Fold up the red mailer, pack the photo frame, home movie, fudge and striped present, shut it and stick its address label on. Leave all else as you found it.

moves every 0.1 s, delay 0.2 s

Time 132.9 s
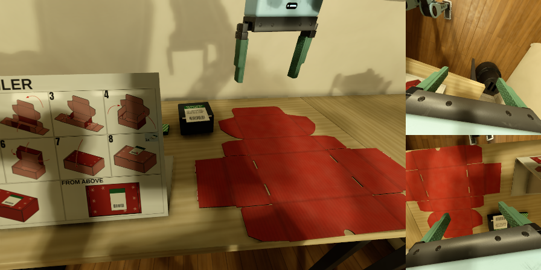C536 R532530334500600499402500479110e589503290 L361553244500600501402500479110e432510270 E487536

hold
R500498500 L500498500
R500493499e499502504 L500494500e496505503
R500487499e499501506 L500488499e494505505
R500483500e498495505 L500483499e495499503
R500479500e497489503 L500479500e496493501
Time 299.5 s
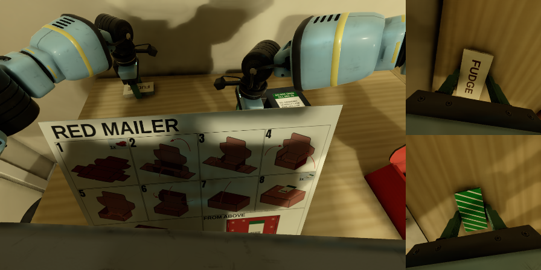C555 R530611333495600500496500600054e587522289 L442610373499600507514507401061e413549299 E502556

R500500500500500500497
L500500500500500500497
hold
R500495499 L500495500
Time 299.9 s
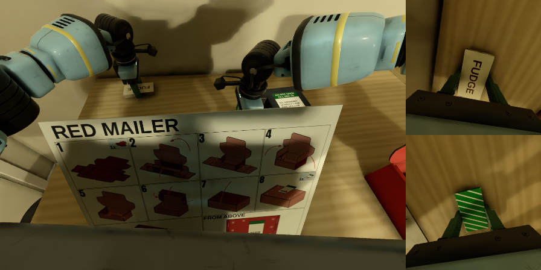C555 R530611333495600500496500600050e587522289 L442610374499600507514507401055e413549299 E502556

R500484499 L500485499
R500473496 L500472496
R500464491 L501463492
R500467491e506478491 L501467491
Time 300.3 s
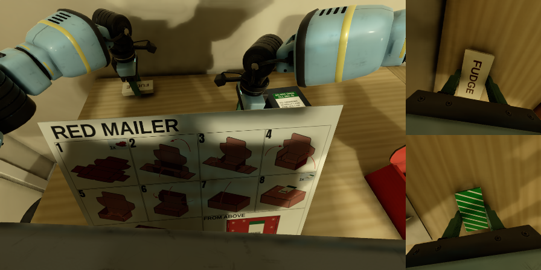C555 R530606333495600500496500600050e587521288 L443605373499600507514507401055e412548298 E502556

R500483495 L501482495
R500497499
hold
hold
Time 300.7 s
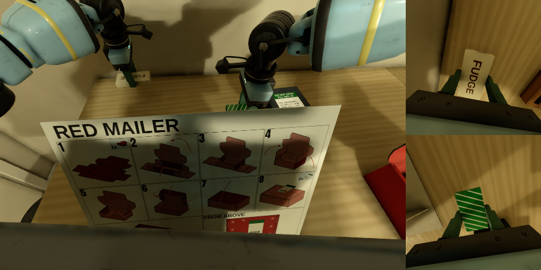C555 R530596330495600500496500600050e589513285 L443595371499600507514507401055e408542298 E502556

R502478500501495498500 L490493482500506500500
R505456501501489495500 L480487465500511500500
R512453497501482495500 L473483456500514500500
R524466492500476498500 L472483452499515501500
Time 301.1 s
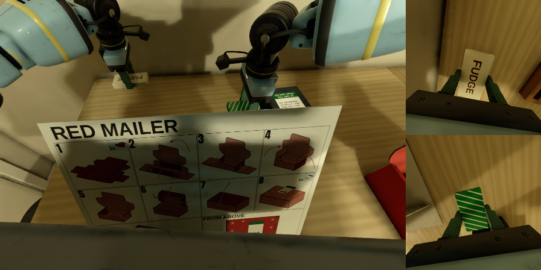C555 R531590331497600501491499600050e589512284 L439593365499600507508507401055e403542296 E502556

R534474490499472499500e530491481 L472483451499516501500
R536475489500470499500e530493480 L473482451499517501500
R534474489500470499500e530496479 L477485454499520501500
R533474489499470500500e529500480 L484490458498525501500
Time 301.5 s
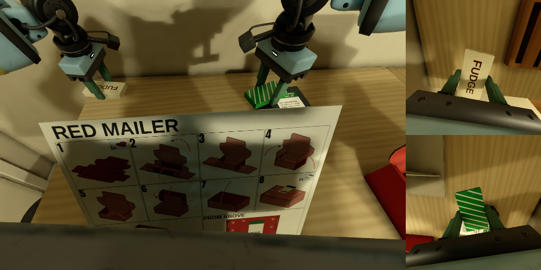C555 R542575327500600500454500589050e597505278 L427586345499600507485507401055e381540283 E502556

R531480490499470500500e528509484 L489493460497528501500
R527488492500470499500e524513488 L491492461497528501500
R524493492500470499500e519510489 L490493462497528501500
R522493492500470499500e517506487 L490493462497528501500
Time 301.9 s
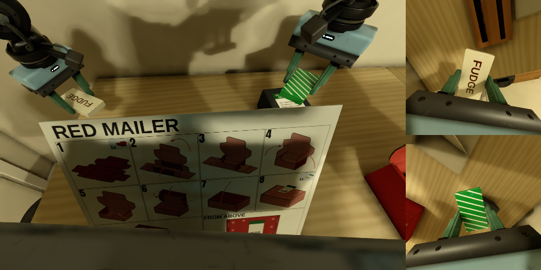C555 R556565322500600500420499560050e610506269 L420581327500600505449505414055e368538270 E502556

R522493492499470499500e516506487 L490493461497528501500
R523492492499470499500e515504486 L490493461497528501500
R517495494500478500500e511504490 L493494472498520501500
R507498498500491500500 L497497487499509501500
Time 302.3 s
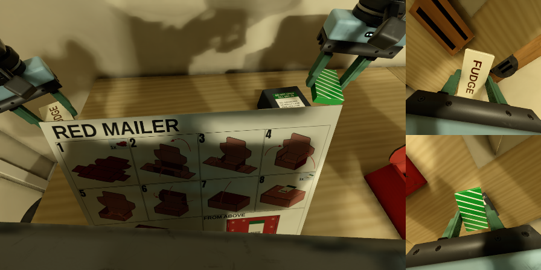C555 R566562319500600500402500517050e618510263 L415578311501600502418502443055e361538258 E502556

L499500498
hold
hold
hold
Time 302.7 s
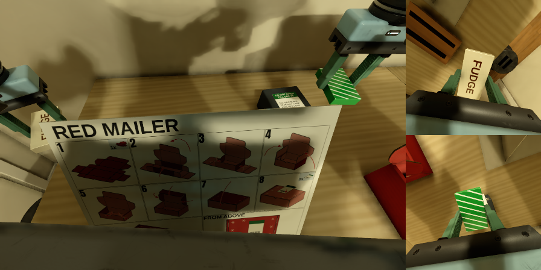C555 R569561318500600500400500504050e621511261 L414578305500600501411500454055e358537253 E502556

B499499500
B492498500
B481497500
B468495500
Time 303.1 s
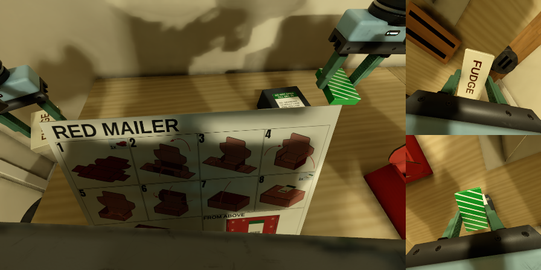C555 R569561318500600500400500504050e621511261 L414578305500600500411500454055e359537253 E502556

B457493500
B448492500
B442491500
B439490500
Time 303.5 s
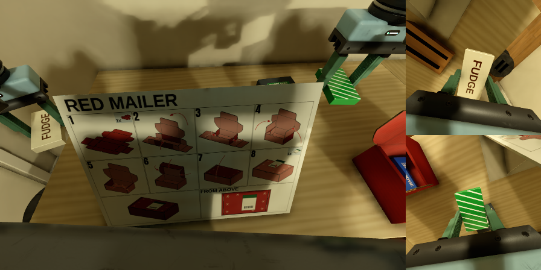C555 R569561318500600500400500504050e621511264 L414578305500600500411500454055e358537256 E502556

B439489500
B441490500
B446491500
B453493500
